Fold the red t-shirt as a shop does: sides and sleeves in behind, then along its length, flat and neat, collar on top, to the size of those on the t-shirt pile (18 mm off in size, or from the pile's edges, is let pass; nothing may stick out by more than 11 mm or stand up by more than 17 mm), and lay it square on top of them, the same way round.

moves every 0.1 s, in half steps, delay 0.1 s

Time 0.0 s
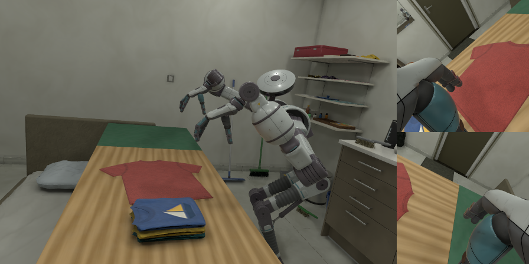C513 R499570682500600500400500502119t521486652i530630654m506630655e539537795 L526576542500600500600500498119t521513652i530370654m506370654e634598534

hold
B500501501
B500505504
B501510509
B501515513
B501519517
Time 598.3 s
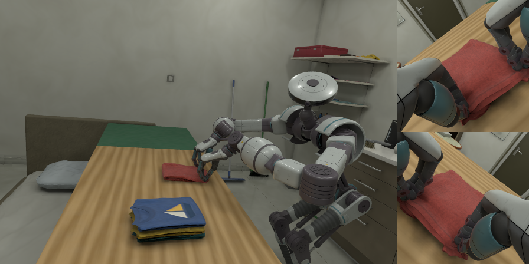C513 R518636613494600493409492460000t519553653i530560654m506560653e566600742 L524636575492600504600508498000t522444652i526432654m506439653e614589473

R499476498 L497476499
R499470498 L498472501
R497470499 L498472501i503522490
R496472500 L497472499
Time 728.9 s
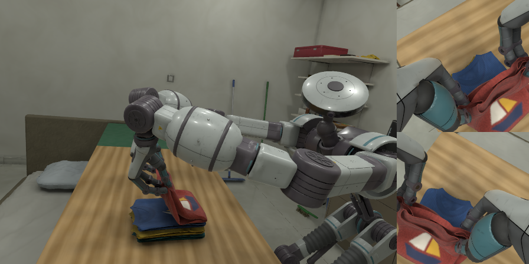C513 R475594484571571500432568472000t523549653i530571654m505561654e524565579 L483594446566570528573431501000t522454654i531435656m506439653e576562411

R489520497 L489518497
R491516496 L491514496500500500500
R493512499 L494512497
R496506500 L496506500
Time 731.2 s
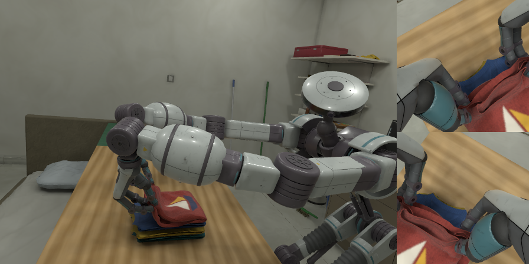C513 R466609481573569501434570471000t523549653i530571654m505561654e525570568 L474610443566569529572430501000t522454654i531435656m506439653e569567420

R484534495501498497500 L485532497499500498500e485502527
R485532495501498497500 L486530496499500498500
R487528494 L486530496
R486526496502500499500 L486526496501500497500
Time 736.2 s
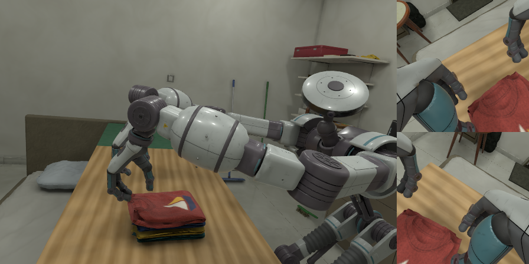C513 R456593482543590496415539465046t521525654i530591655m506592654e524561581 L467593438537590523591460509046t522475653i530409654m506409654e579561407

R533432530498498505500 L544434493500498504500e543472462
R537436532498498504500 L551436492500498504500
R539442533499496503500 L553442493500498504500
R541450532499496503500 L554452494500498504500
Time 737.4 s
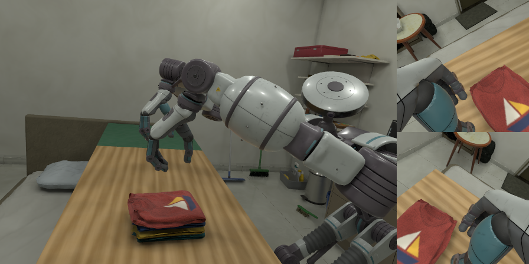C513 R474568497536593496413532462046t521525654i530591655m506592654e527552605 L491568435529593522594468512046t522475653i530409654m506409654e600552388

hold
L500500500
hold
hold
R499502498
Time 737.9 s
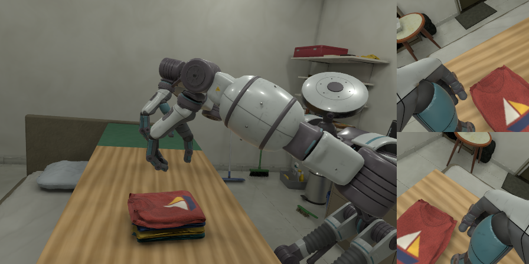C513 R474568497536593496413532461046t521525654i530591655m506592654e527551605 L491568435529593523594468512046t522475653i530409654m506409654e600552389

hold
hold
hold
R502508503497502502500 L501508497501498502500e513498490
R502518508496504505500 L502518495501496506500
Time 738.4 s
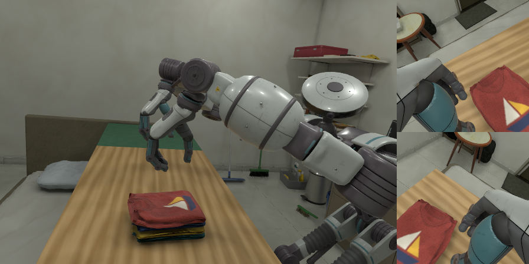C513 R474568497536593496413532461046t521525654i530591655m506592654e527551605 L491568435529593523594468512046t522475653i530409654m506409654e600552389

R502526512494506506500 L502526492502492508500
R502534515494506506500 L505534493502492508500
R502538515491506505500 L501536490503490510500
R502542515492508507500 L502542492504488511500
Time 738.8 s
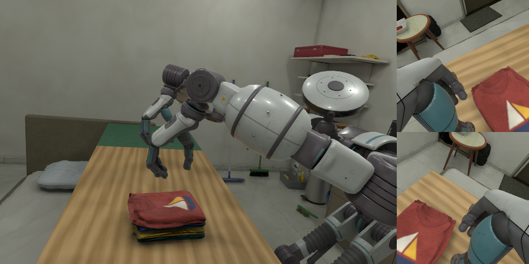C513 R474574499532594490411527464046t521525654i530591655m506592654e528555611 L491574434523594525595473517046t522475653i530409654m506409654e604554385

R505548513491510508500e510528545 L505546493504488511500
R504552511489510509500 L506550494504488511500
R504556511489510509500 L504554495503486514500
R504562511489510509500 L504562495503486514500
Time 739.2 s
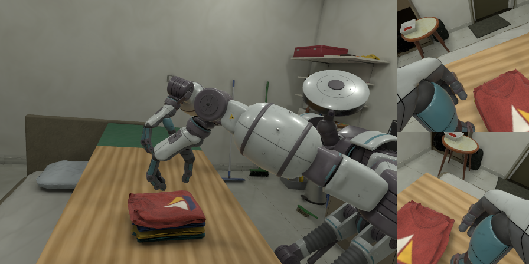C513 R475584501526595482407519468046t521525654i530591655m506592654e529561620 L492583433512595529595480525046t522475653i530409654m506409654e610560380

R504562507489510509500 L502562496505486513500
R504564507489510509500e514538540 L504564495505486513500
R506564506489512509500e514536536 L503566498506486515500e539532480
R506564506489512509500e515538535 L504566500503486514500
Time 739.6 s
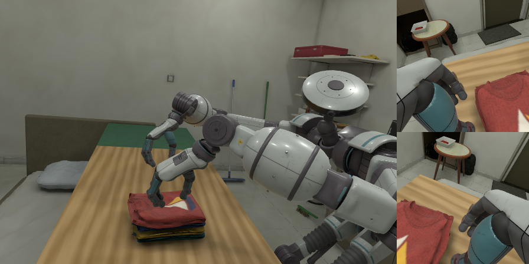C513 R475597503518595473404511474046t521525654i530591655m506592654e532570629 L492596432500595532593489534046t522475653i530409654m506409654e618568376

R505562502489508509500e514540529 L504562500505486513500
R503562501490506506500e512542521 L504562502506490510500
R501560497491504500500e509536516 L501562502506494506500
R502556495493502499500 L498558505506498503500
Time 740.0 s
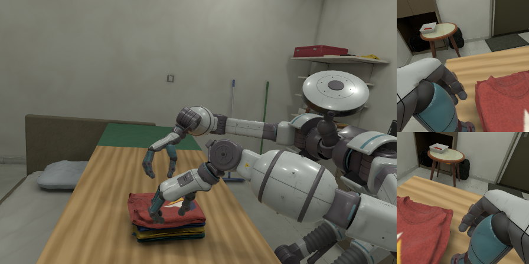C513 R476609503512593465402504479046t521525654i530591655m506591654e535578635 L492609432489593535591495541046t522475653i530409654m506409654e624574372

R502554495495500498500 L497554506506500503500
R502550492495500498500 L498548508506500503500
R502542492495500498500 L498542508505500502500
R502536495496500498500 L499536507
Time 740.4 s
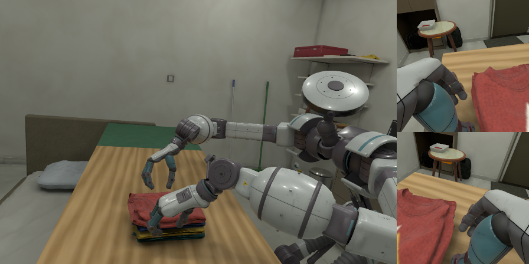C513 R476620501513591461402505479046t521525654i530591655m506591654e536584636 L491620434487591539591495542046t522475653i530409654m506409654e626580372

R501520497497500499500 L499520503503500501500
hold
L500498500
hold
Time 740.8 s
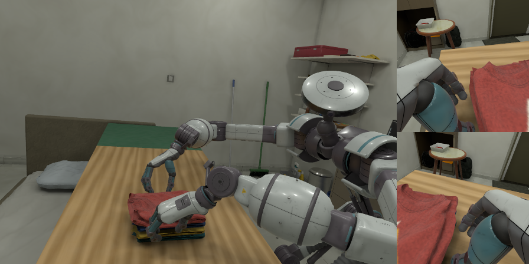C513 R476624500513591460402505479046t521525654i530591655m506591654e536588636 L491623434487591540591495541046t522475653i530409654m506409654e627582372

hold
R501500497 L498502501
R502500495 L499500503
R502498492 L498500505
R501498493 L499500507
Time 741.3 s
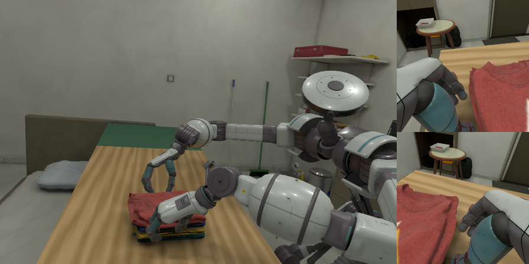C513 R476624500513591460402505479046t521525654i530591655m506591654e536588636 L491624435487591540591495541046t522475653i530409654m506409654e626582372

R502498492e497492495 L498500508
R501500490 L498500508
R503500489 L498498508
R503502489 L498500508
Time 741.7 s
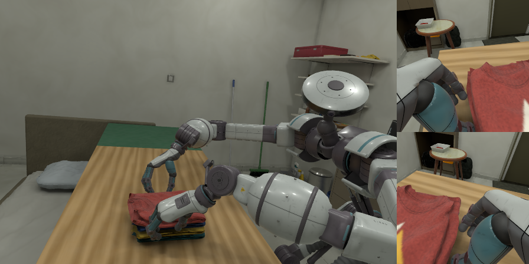C513 R477623498513591460402505479046t521525654i530591655m506591654e535587635 L491623436487591540591495541046t522475653i530409654m506409654e625582373

R503500489 L496500509
R503498489 L496500509
R503498489 L498500508
R503498489 L498500508
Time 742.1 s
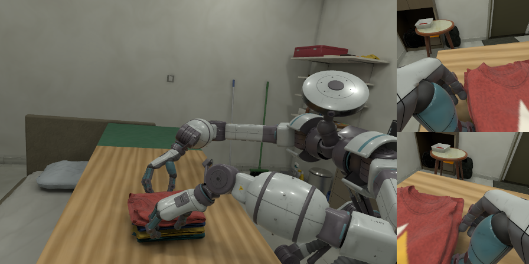C513 R477623496513591460402505479046t521525654i530591655m506591654e535587633 L490623438487591540591495541046t521475653i530409654m506409654e624583373

R503500489 L498500508
R501502490 L498502508e494492501
R502502492 L498502508e496490500
R503504494 L498502508e497498502
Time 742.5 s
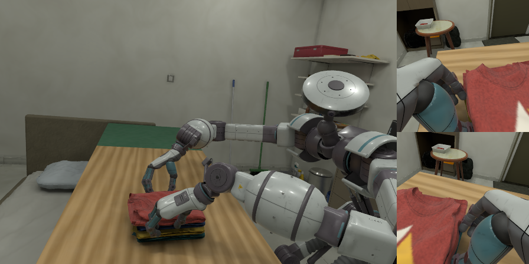C513 R478623494513591460402505479045t521525654i530590655m506591654e534587631 L490623439486591540591495542046t521475653i529409654m506409654e623582374

R502504495
L500504504i500500501
hold
hold
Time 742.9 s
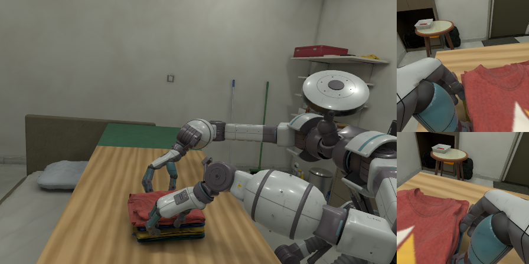C513 R478623493513591460402505480045t521525654i530590655m506591654e534587631 L489623440486591540591495542046t521475653i530409655m506409654e623582374

Ri500501500
hold
hold
hold
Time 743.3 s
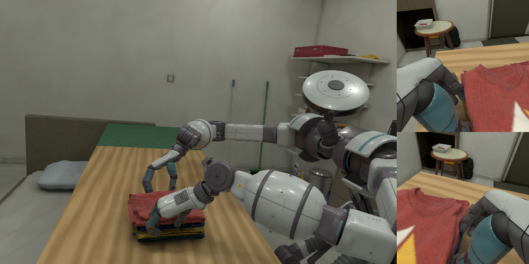C513 R478623493513591460402505479046t521525654i530591655m506591654e534587631 L490623440486591540591495541045t521475653i530409655m506409654e623582374

Li500500499
hold
R500500500
hold
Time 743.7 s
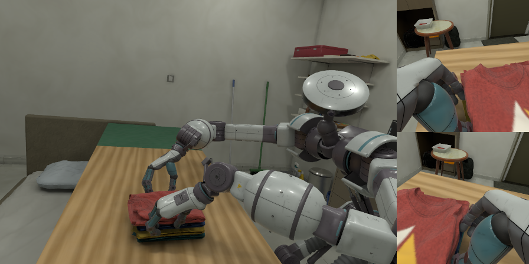C513 R478623493513591460402505479046t521525654i530591655m506591654e534587631 L490623440487591540591495541045t521475653i530410654m506409654e623582374

hold
hold
R499500503 L501500497
R498502505i500499500 L502500495
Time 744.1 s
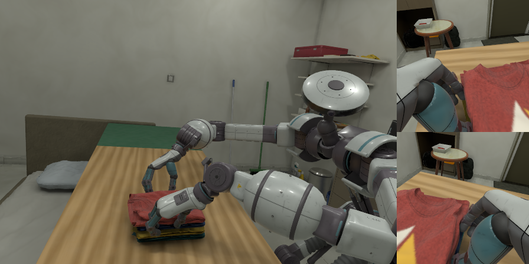C513 R478623493513591460402505479046t521525654i530591655m506591654e534587631 L490623440487591540591495541045t521475653i530410654m506409654e623582374

R498502508 L501500493
R498500508 L501500493
R497500511 L502500492
R495500512i500501500 L503498489
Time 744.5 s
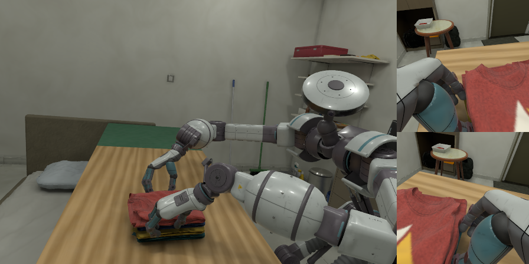C513 R478623495513591460402505479045t521525654i530590655m506591654e534587632 L490623439487591540591495541045t521475653i530410654m506409654e623582374

R496500514 L503498489
R496498514 L503498489
R496500514 L504500491
R497500511 L502500492
